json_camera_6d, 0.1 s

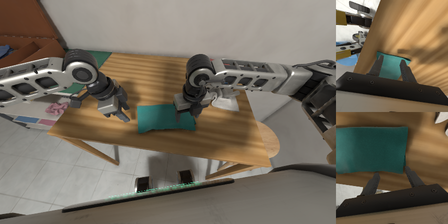R 77 20 446, 0 57 82, 96 -22 16, 70. L -161 5 433, 17 52 84, -21 -81 54, 46. Base. Head -8 55. Camera 443, 0 -57 -82
{"right": {"position": [0.077, 0.020, 0.446], "rotation": [-0.270, -0.791, 0.550, 0.963, -0.220, 0.155], "gripper": 0.070}, "left": {"position": [-0.161, 0.005, 0.433], "rotation": [-0.963, 0.266, 0.031, -0.208, -0.814, 0.543], "gripper": 0.046}, "base": [0.000, 0.000, 0.000], "head": [-0.141, 0.961]}

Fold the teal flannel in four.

{"right": {"position": [0.077, 0.020, 0.447], "rotation": [-0.270, -0.790, 0.551, 0.963, -0.221, 0.155], "gripper": 0.070}, "left": {"position": [-0.163, 0.005, 0.432], "rotation": [-0.967, 0.254, 0.028, -0.199, -0.815, 0.544], "gripper": 0.046}, "base": [0.000, 0.000, 0.000], "head": [-0.141, 0.960]}
